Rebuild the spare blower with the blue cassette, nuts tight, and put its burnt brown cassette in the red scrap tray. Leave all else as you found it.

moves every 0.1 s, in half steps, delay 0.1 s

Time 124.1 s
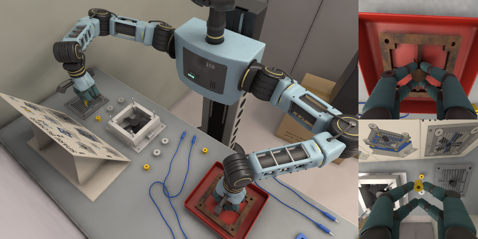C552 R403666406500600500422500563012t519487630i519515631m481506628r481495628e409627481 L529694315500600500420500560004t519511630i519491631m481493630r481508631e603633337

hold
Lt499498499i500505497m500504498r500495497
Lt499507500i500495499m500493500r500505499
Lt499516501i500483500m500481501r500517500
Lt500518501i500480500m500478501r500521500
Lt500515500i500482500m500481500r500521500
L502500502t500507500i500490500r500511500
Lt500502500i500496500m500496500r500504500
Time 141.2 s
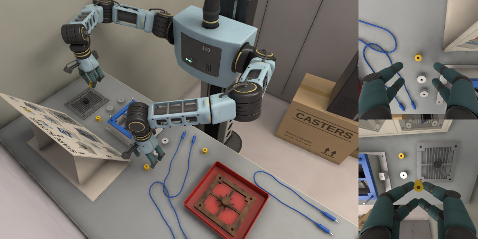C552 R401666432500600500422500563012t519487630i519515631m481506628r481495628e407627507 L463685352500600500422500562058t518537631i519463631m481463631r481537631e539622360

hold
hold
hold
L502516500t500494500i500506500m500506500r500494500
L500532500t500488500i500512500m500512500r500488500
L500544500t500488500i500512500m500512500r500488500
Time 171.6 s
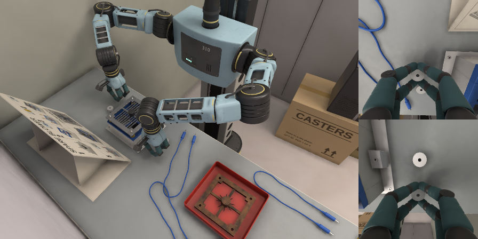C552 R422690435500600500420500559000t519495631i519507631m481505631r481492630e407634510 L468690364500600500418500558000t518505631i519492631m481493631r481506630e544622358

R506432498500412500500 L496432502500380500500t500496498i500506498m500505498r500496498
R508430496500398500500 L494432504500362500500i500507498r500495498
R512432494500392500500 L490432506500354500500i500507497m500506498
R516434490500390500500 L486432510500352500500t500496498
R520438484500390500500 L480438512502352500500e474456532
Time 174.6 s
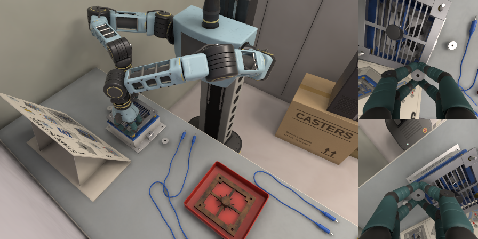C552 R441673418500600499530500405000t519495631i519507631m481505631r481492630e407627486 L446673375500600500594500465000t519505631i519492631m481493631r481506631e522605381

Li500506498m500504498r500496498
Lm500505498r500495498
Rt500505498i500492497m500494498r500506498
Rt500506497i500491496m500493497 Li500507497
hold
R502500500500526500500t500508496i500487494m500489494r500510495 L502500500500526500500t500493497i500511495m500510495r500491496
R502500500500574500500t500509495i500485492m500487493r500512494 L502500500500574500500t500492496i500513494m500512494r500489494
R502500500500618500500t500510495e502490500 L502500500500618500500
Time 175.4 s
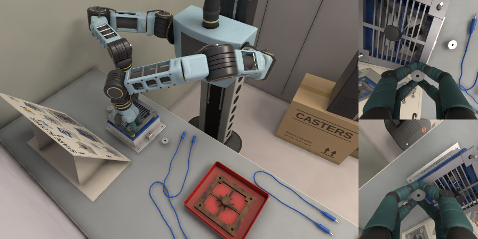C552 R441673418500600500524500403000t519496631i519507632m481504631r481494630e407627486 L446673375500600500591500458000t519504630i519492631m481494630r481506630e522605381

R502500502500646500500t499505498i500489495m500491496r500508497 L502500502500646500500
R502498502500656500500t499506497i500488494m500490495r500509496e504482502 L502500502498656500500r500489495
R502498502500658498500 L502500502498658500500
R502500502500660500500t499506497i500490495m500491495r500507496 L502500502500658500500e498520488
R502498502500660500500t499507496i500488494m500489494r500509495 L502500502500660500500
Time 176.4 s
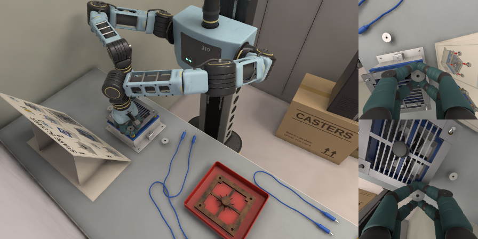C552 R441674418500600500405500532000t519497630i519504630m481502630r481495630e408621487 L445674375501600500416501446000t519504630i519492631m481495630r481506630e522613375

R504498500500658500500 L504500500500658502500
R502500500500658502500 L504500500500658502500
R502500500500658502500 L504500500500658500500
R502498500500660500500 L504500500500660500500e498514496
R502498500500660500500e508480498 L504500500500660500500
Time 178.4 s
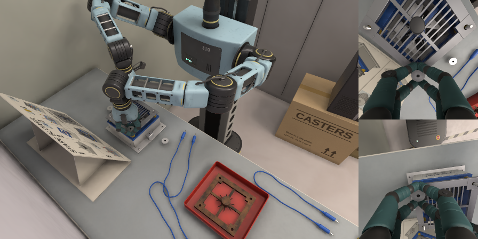C552 R441674418500600500569500428000t519498630i519504631m481503630r481496629e413609489 L446674375500600500600500509000t519504630i519492631m481495630r481506630e522624370

R502500502500400500500t500502499i500493496m500494497r500504498 L504500500500400500500t500497498i500508496m500506497r500493496
R502498502500360500500t500494501i500502499m500504500r500496500 L502500500500360500500t500504500i500500499m500498500r500501499e500486506
R502498502500346500500t499488501i500508500m500512501r500491501 L502500500500346500500t500509501i500494500m500492501r500507501
R502498502500340500500t499487502i500510501m500513502r500490502 L504498500500342500500t500511502i500490502m500490502r500510502
R502500502500340500500t499490501i500509501m500513502r500490502e492520494 L504498502500342500500t499509501i500490502m500491501r500510502
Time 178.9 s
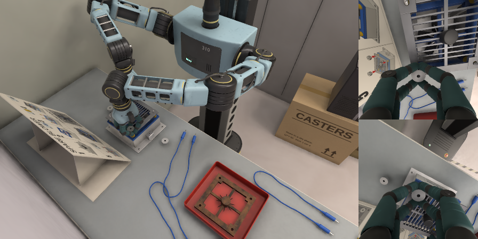C552 R441674418500600499600500494002t519491630i519509631m481507630r481491630e412611489 L446674375500600500566500575001t519509631i519492630m481491630r481508630e522622371

R502500500500340502500t500496500i500505500m500510501r500495501 L504498502500340502500t500504500i500492501m500496500r500508501
R502498500500340502500t500499500i500501500m500503500r500499500 L502498502500340502500t500501500i500498500m500499500r500502500
R504498500500340502500t500501500m500499500 L504498500500340500500t500499500
R504498500500340500500e494518496 L502498500500342500500i500502500r500498500
R502500500500342500500t500501500i500499500 L502498502500342500500e498484510
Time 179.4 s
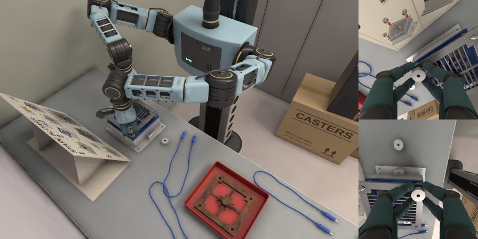C552 R441674418500600500549500587014t518485631i519515631m481516631r481485631e410615488 L446674375500600500462500592014t519515631i519485631m481486631r481515631e522620371

R502500502500342500500 L502500502500340500500
R502500502498340500500 L504498502500340500500
R502498502498340500500 L504498500500340500500
R502498500498340500500e496516496 L504498500500340500500
R502498500500342500500 L502498500500340500500
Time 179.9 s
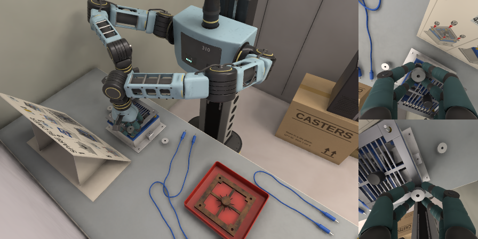C552 R441674418500600500442500582012t518486631i519514631m481515631r481486631e409619488 L446674375500600500400500506012t519514631i519486631m481486631r481514631e523616373

R502498500500342500500 L502498500500340500500
R504500502500340500500e496514496 L502498500500342500500e494480516
R502500500500340500500 L504498502500342500500
R502500502500340500500 L504498502500342500500
R502498500500340500500 L504498502500340500500
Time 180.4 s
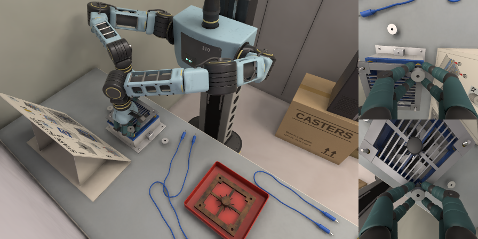C552 R441674418500600500401500484012t518486631i519514631m481514631r481486631e408622487 L446674375500600500451500413012t519514631i519486631m481486631r481514631e522612375

R504498500500342500500e496512498 L502498500500340500500
R502498500498342500500 L502500500500340500500
R502500500500340500500 L502498500500340500500
R502500502500340500500e498512498 L504500500500340500500
R504500500500348500500 L504498500500350500500e494480524
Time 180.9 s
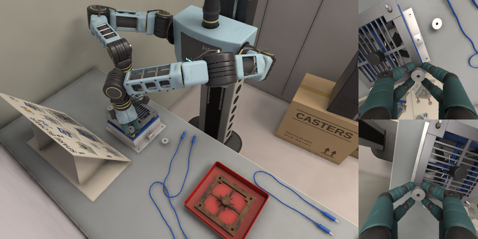C552 R441674418500600500472500404012t518486631i519514631m481514631r481486631e407625487 L446674375500600500558500418012t519514631i519486631m481486631r481514631e522608378

R504498500500390500500 L504498500500392500500
L502498500500438502500
R502498502500476500500 L502498500
hold
hold
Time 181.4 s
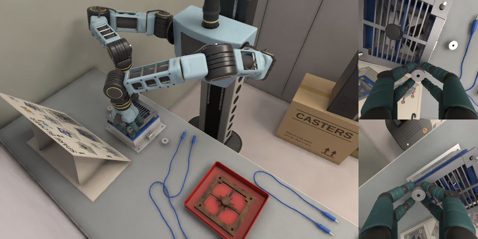C552 R441673418500600500530500405012t518486631i519514631m481514631r481486631e407626486 L446674375500600500594500465012t519514631i519486631m481486631r481514631e521605382

hold
hold
R504500500500504502500t500505500i500495500m500494500r500505500 L504500502500506500500t500495500i500505500m500505500r500495500
R504500500500508502500 L504500502500508500500
R504500500500512500500t500505500i500495500r500505500 L504500500500512500500t500495500i500505500m500505500r500495500
R502498500500514500500t500505500i500495500m500494500r500505500 L504498500500514500500t500494500i500506500m500505500r500494500
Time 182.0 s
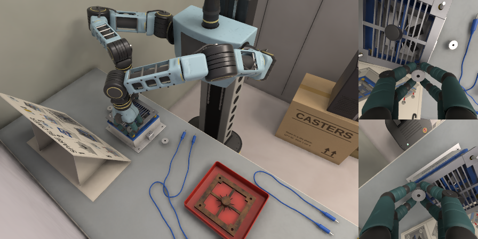C552 R441674418500600500528500404005t518490631i519511631m481510631r481489631e407626486 L446674375500600500593500463005t519510631i519489631m481489631r481511631e521605381

R502498500500520500500t500505500i500495500m500494500r500505500 L504498500500520500500t500495500i500505500m500505500r500495500
R502498500500534500500t500505500i500495500r500505500 L502498500500532500500t500498499i500501499m500502499r500499499
R502498500500570500500t500502499i500496498m500496498r500503499 L502498500500570500500t500497498i500506497m500506497r500495497
R502500500500608500500t500505497i500491495m500491495r500507496 L502500500500608500500t500495497i500510495m500509495r500491495
R502500500500636500500t500507495i500488493m500488493r500511494e502488502 L504498500500636500500
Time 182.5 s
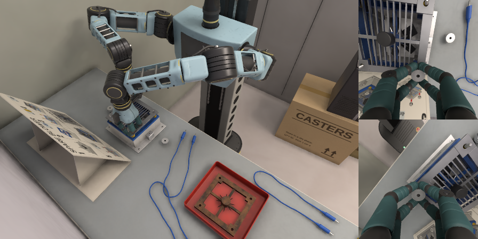C552 R441673418500600500502500400000t519493632i519507632m481507632r481493631e407626486 L446674375500600500579500439000t519507631i519492631m481493631r481507631e522606381

R502498502500648500500t500508496i500488494m500487493r500511494 L504498500500648500500t500495497i500510495m500509496r500491496
R502498502500652500500 L504498500500652500500t500495497i500511494m500509495r500490495
R502498502500654500500i500489495m500487494r500511495 L504498500500654500500t500494497i500512494m500510495r500489495
R502498502500656500500e504484502 L504498500500654500500
R502498502500656500500 L504498500500656500500m500510495
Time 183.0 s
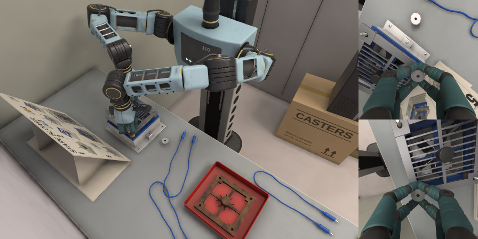C552 R441674418500600500415500448000t519493631i519505630m481506631r481494630e407624487 L446674375500600500488500401000t519505630i519493630m481494630r481506630e522611377

R502498502500656500500 L504498500500656500500
R504498502500654502500 L504498500500654500500
R504498500500654502500e504482502 L504498500500654502500
R504498500500654500500 L504498500500654502500
R502498500500654500500 L504498500500654502500e500512494
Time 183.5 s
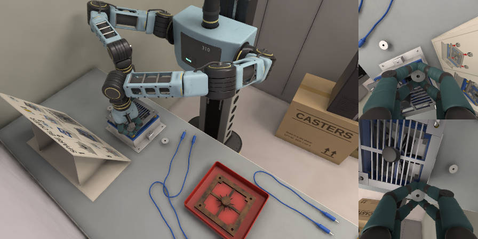C552 R441674418500600500414500551000t519493631i519505630m481506631r481494630e408621487 L446674375501600500407501465000t519505630i519493630m481494630r481506630e522615374

R502498500500656500500 L504498500500654500500
R502498500500656500500e506480502 L504498500500656500500
R502498500500656500500 L504498500500656500500
R502498500502654500500 L504498500500656502500
R502498500502654500500 L504498500500654502500
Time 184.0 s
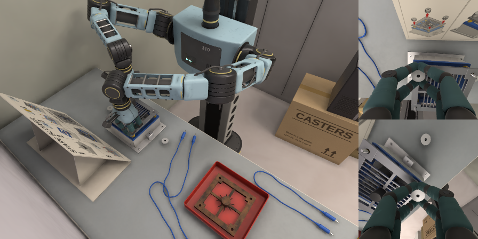C552 R441674418500600499506501600000t519493631i519505630m481506631r481494630e409618488 L446674375501600500425501567000t519505630i519493630m481495630r481507630e522618373

R502498500500654500500e508480500 L504498500500654500500
R502498500500654500500 L502498500500654500500r500488494
R502498500500656500500 L502498500500654500500
R502498500500656500500 L504498500500656500500
R502498502502656500500e510476500 L504498500500656500500
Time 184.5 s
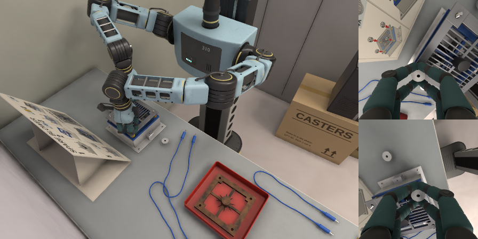C552 R441674418500600499591500541000t519494631i519505630m481506631r481494630e410614489 L446674375500600500524500597000t519505630i519493630m481495630r481507630e522621371

R502498502502654500500 L504498500500656500500
R502498502500654500500 L504498500500654500500
R502498502500646500500 L504498500500646500500
R502498502500606500500 L504498500500606500500e498502500
R502498502500560500500 L504498500500560500500
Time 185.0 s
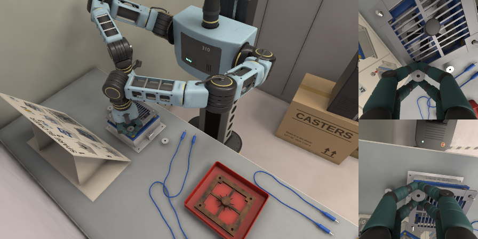C552 R441674418500600500581500441000t519494630i519505630m481506631r481495630e412610489 L446674375500600500596500526000t519505630i519493630m481495630r481506630e522624370

hold
hold
hold
hold
R502498500500450500500t500503499i500495498m500494497r500505498 L504498500500450500500t500496498i500510495m500508496r500490495
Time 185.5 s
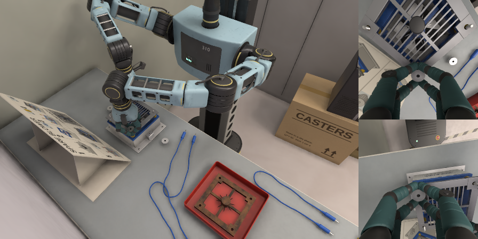C552 R441674418500600500569500428000t519494630i519505630m481506631r481495630e413609489 L446674375500600500600500509000t519505630i519493630m481495630r481506630e522624370

R502498500500400500500t500499501i500501501m500501500r500499501e496512496 L504498500500400500500t500501500i500503498m500502499r500497498
R502498502500360500500t500492501i500508501m500508500r500492501 L502498500500360500500t500507501i500495500m500494501r500505500
R502498500500346502500t500491501i500509500 L502498500500344500500t500508501i500492501m500492501r500508501
R502498500500342502500t500492500i500509500m500507500 L502498500500340500500i500492501
R504500500500340502500t500497500i500504500m500505500 L504498500500340502500i500493501r500506501
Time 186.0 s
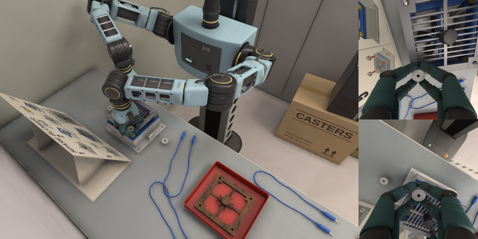C552 R441674418500600500600500494009t519487631i519512631m481512631r481488631e412611489 L446674375500600500567500575006t519512631i519490630m481489631r481511630e522623371

R504498502500340500500i500501500m500502500e492520496 L504498502500340502500e500484504
R504498502500340500500 L504498502500340500500i500499500r500501500
R502498502500340500500t500501500m500499500 L502498502500340500500
R502500500500340500500e494516496 L502498500500342500500i500501500
R502500500500342500500 L502498500500342500500
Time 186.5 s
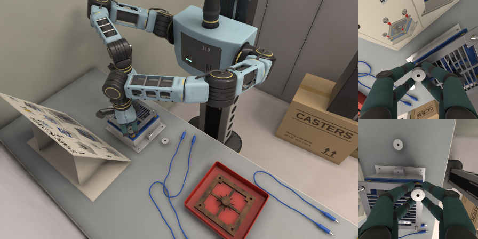C552 R441674418500600500548500587013t519486631i519514631m481514631r481486632e410616488 L446674375500600500462500592013t519514631i519485631m481486631r481514631e522620372

R502500500498342500500 L504498500500340500500
R504498500498342500500 L504498502500340500500
R502498502498340500500e496516496 L504498502500340500500e496480512
R502498502498340502500 L502500502500342500500
R502498502500340502500 L502498500500340500500
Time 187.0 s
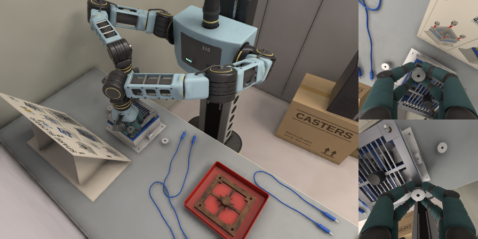C552 R441674418500600500443500582012t519486631i519514631m481514631r481486632e409619488 L446674375500600500400500506012t519514631i519486631m481486631r481514631e523617373

R502498500500340500500 L502498500500340500500
R502500500500340500500e496514496 L504498500500340500500
R502500500500342500500 L504500500500342500500
R502500500500342500500 L504498502500342500500
R504498502500340500500 L504498502500340500500
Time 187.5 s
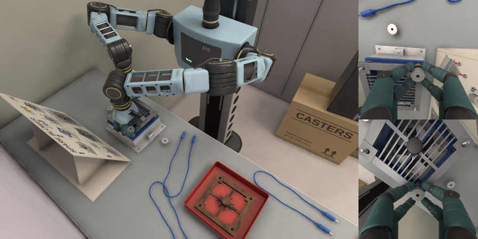C552 R441674418500600500401500484012t519486631i519514631m481514631r481486632e408622487 L446674375500600500451500413012t519514631i519486631m481486631r481514631e523613375

R504498500500340500500e498512496 L502498500500340500500
R502498500500340500500 L502498500502340500500e492480520
R502498500500340500500 L502498500502342500500
R502498500500340500500 L502498502500342500500
R502500502500350500500 L504498500500348500500
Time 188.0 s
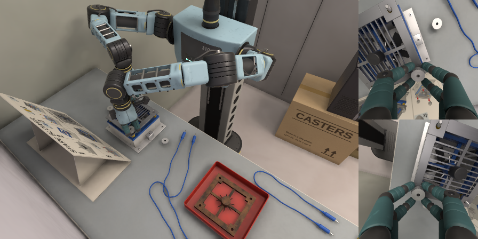C552 R441673418500600500472500404012t519486631i519514631m481514631r481486632e407625486 L446674375500600500558500418012t519514631i519486631m481486631r481514631e522608378

R504500502500392500500 L504498500500390500500
R504500502500438500500 L504498500500438500500
hold
hold
R502498500
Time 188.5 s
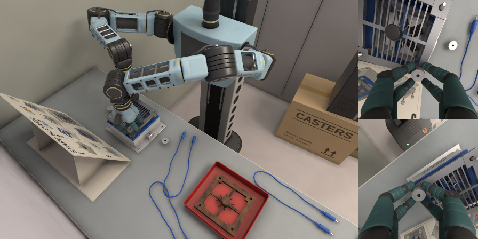C552 R441674418500600500531500405012t519486631i519514631m481514631r481486632e407627486 L446674375500600500594500465012t519514631i519486631m481486631r481514631e521606381

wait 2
R502498500500504500500t500505500i500495500m500495500r500506500 L502498500500504500500t500495500i500505500m500505500r500496500
R502500500500508500500 L502498500500508500500
R502500500500512500500t500506500i500495500m500495500r500506500 L502500502500512500500r500496500
R502500500500514500500t500506500i500495500m500495500r500506500 L504500502500514500500t500495500i500505500m500505500r500496500
R504498500500520502500t500505500i500495500m500495500 L504500502500520502500t500495500i500505500m500505500r500496500
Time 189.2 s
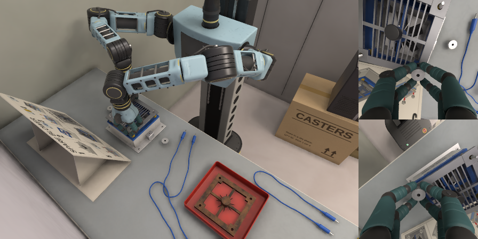C552 R441674418500600500528500404003t519491631i519510631m481510631r481491632e407628486 L446674375500600500592500462003t519510631i519490631m481490631r481511631e521606381

R504498500500534502500i500495500e502488500 L504498500500532502500r500496500
R504498500500570500500t500504498i500494497m500494497r500507497 L504498500500570500500i500504500m500504500r500496500
R502500500500608500500t500505498i500493497m500493497r500508497 L504500500500608500500t500498499i500504499m500503499r500497499
R502500502500636500500t500507497i500491496m500490496r500510496 L504500500500636500500t500495497i500509495m500508496r500493496
R502498500500648500500t500508497i500490496m500489495r500511495 L502500500500648500500t500492496i500513493m500511494r500489494
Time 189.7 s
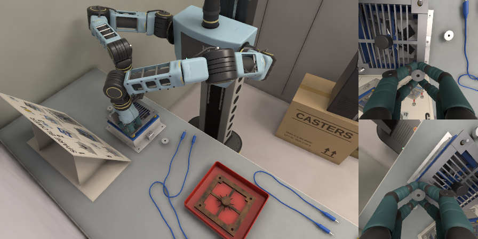C552 R441674418500600500493500400000t519494632i519507631m481507632r481495632e407626486 L446674375500600500574500432000t519506631i519492632m481494632r481508631e522607379

R502498500500654500500t500508496i500489495m500488494r500512494e502486504 L504500500500652500500i500514493m500512494r500488494
R502498500500654500500t500509496i500488495m500487494r500513494 L502498500500654500500t499492496m500512494r500488494
R502498500500656500500i500487494m500486494r500514493 L504498500500654500500
R502498500500654500500t499510495i500486493m500485493r500515492e504484502 L504498500500656500500e498518490
R502498502500656500500 L504498500500654500500
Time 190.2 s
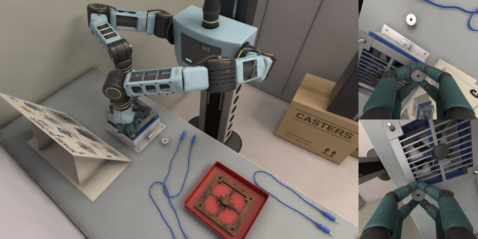C552 R441674418500600500410500457000t519495631i519506631m481507631r481495632e407624487 L446674375500600500477500403000t519504630i519493631m481495631r481507630e522612376

R502498502500654500500 L504498500500654500500
R502498502500656502500 L504498500500654502500
R502498502500654502500e504482504 L504498500500656502500
R502498502500654500500 L504498500500656502500
R502498500500654500500 L504498500500656500500
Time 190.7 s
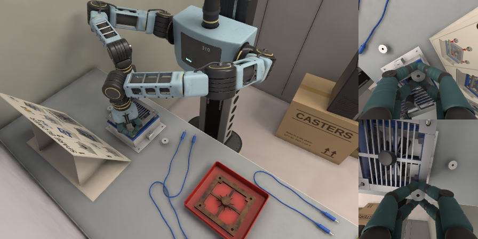C552 R441674418500600500420500560000t519495631i519506631m481506631r481495632e408621487 L446674375501600500403501475000t518504630i519493631m481495630r481507630e522616374

R502498500500656500500 L504498500500654500500
R502498500500656500500e506480502 L504498500500654500500
R502498502502656500500 L504498500500654502500
R502498502502654500500 L504498500500654502500
R502498500502654500500 L504498500500654502500e496510496
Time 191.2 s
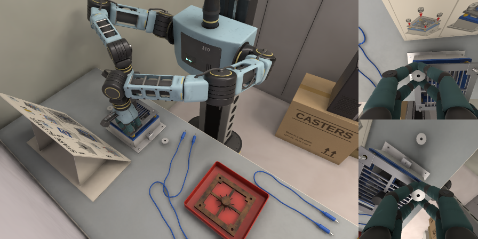C552 R441674418500600499517500599000t519495631i519506631m481506632r481495632e409617488 L446674375501600500433500574000t518505630i519493631m481496630r481507630e522619372

R502498502500654500500 L504498502500654500500
R502498502500654500500e510478500 L504498502500656500500
R502498502500656500500 L504498500500656500500
R502498502500656500500 L504498500500656500500
R504498500502656500500 L504498500500654500500
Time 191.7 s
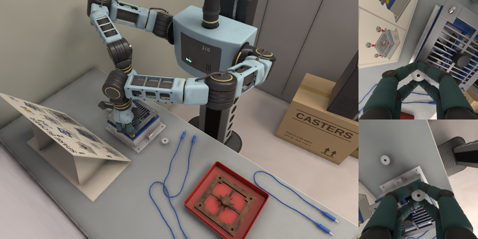C552 R441674418500600499595500532000t519495631i519506631m481507632r481495631e411613489 L446674375500600500534500594000t519504630i519493631m481496630r481507630e522621371

R504498500502654500500e510476498 L504498500500654500500
R502498500500646500500 L504500500500646500500
R502498500500606500500 L504498500500606500500
R502498500500560500500 L504498500500560500500
hold
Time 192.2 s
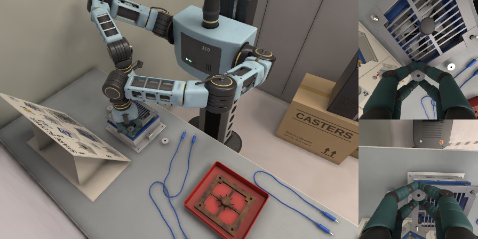C552 R441674418500600500576500435000t519495631i519506631m481507632r481496631e413609489 L446674375500600500598500520000t519504630i519493631m481496630r481507630e522624370

Rt500507497i500491496m500489495r500511495
Rt500508496i500489495m500488494r500512494
Rt500509496i500488494m500486493r500513493
R502498500500474500500t500505498i500494497m500492497r500506497 L504498500500472500500t500494497i500512494m500509495r500489495
R504498500500426500500t499500500i500499500m500499500r500499500 L504498500500426500500t500500499i500504497m500502498r500496498
